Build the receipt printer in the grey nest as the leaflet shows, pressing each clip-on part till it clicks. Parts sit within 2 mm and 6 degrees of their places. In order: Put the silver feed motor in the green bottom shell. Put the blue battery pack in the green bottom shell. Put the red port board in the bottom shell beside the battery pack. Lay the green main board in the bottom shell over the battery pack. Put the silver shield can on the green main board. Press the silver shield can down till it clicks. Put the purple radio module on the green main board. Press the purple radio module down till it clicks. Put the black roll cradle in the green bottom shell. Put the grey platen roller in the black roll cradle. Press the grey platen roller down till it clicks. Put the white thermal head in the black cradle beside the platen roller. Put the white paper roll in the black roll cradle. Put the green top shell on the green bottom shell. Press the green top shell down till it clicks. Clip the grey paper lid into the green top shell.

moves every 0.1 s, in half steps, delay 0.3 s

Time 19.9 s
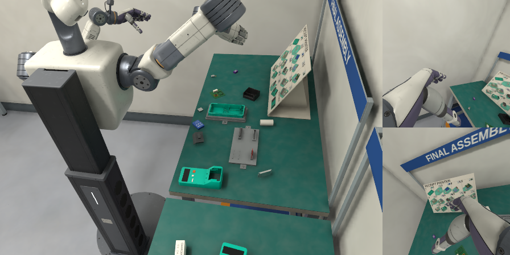C542 R529646560514556582592523468096t515488623i521606624m504606625r487607622l472604602e513580457 L426652613579560490472521406096t515512623i521394624m504394625r487393622l472396602e334689560

hold
R500494500 L500494500
R500482500e500482500 L500482500e500482500
R500466500e500464500 L500464500e500464500
R500452500e498454500 L500452500e502454502
R498448500e497456497 L500450498e503454505
R500450500e497456497 L500452500e502454502
R500460500e500458500 L500458500e500458500
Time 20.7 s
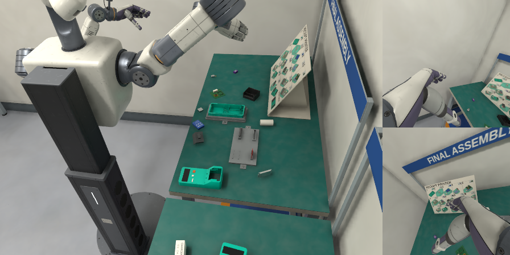C542 R530639560514556581592523468096t515488623i521606624m504606625r487607622l472604602e513574457 L426645613579560490472521406096t515512623i521394624m504394625r487393622l472396602e334682561

R500462500e502460500 L500462500e498460498
R500464500e504462501 L500464500e498462498
R500470500e505464505 L500472500e497466493
Re505480505 L500488500
hold
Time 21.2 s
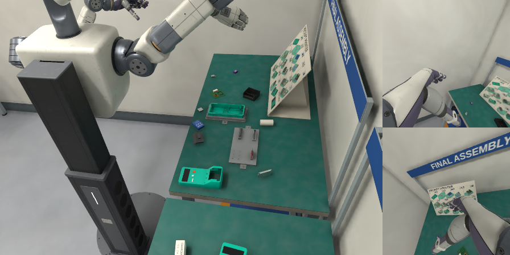C542 R529627560514556582592523468096t515488623i521606624m504606625r487607622l472604602e513563456 L427633613579560490472521406096t515512623i521394624m504394625r487393622l472396602e334671561

hold
hold
hold
hold
B500500496
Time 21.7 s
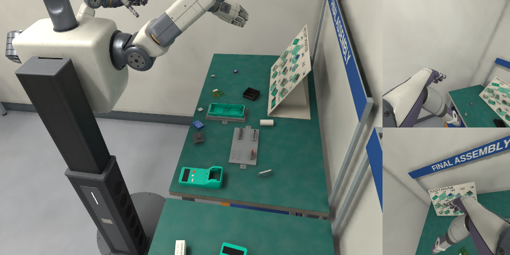C542 R529626560514556581592523468096t515488623i521606624m504606625r487607622l472604602e513560457 L427632613579560490472521406096t515512623i521394624m504394625r487393622l472396602e334668560

B500500490
B500500482
B500500474
B500500467
B500500460
B500500453
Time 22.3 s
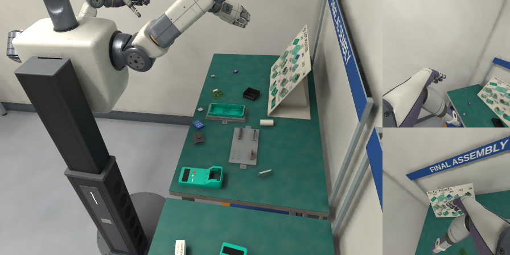C542 R532626556517556581591523466096t515488623i521606624m504606625r487607622l472604602e513560453 L431632612579560487469521407096t515512623i521394624m504394625r487393622l472396602e337668562

B500500447
B500500442
B500500436
B500500431
B500500427
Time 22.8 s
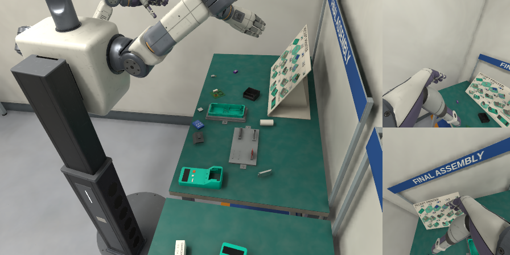C542 R544626533529556578585523452096t515488623i521606624m504606625r487607622l472604602e510560434 L453632603576560475455521413096t515512623i521394624m504394625r487393622l472396602e352668569

B500500423
B500500421
B500500417
B500500416
B500500416
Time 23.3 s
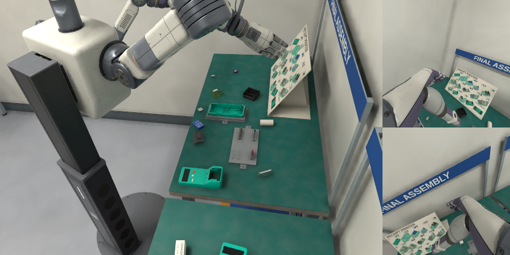C542 R557626486550556566567523430096t515488623i521606624m504606625r487607622l472604602e494560398 L490632580566560454432521430096t515512623i521394624m504394625r487393622l472396602e387668576

B500500415
B500500415
B500500417
B500500419
B500500421
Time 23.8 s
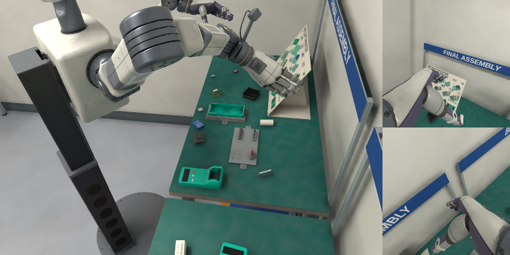C542 R556626438567556549545523414096t515488623i521606624m504606625r487607622l472604602e473560374 L518632547550560438415521452096t515512623i521394624m504394625r487393622l472396602e415668573

B500500425
B500500429
B500500432
B500500437
B500500442
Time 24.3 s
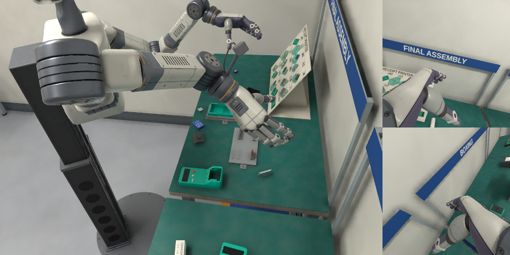C542 R538626386579556525515523404096t515488623i521606624m504606625r487607622l472604602e436560351 L537632501527560425404521482096t515512623i521394624m504394625r487393622l472396602e451668558

B500500448
B500500455
B500500462
B500500468
B500500476
